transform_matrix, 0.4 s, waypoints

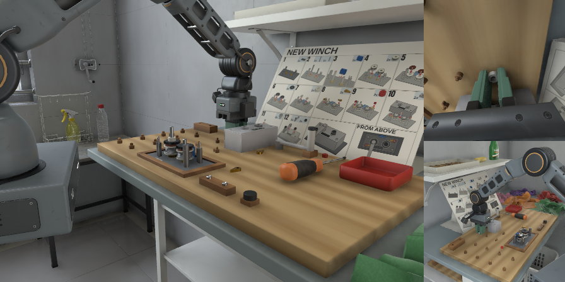R 567 157 34, 0 0 -100, 94 34 0, 14. Camera 234 -589 219, 33 92 -24, 94 -34 0
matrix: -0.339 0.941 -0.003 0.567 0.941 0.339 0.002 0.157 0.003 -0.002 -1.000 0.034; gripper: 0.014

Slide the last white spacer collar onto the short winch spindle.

matrix: -0.345 0.939 0.004 0.564 0.939 0.345 0.004 0.155 0.003 0.005 -1.000 0.082; gripper: 0.000
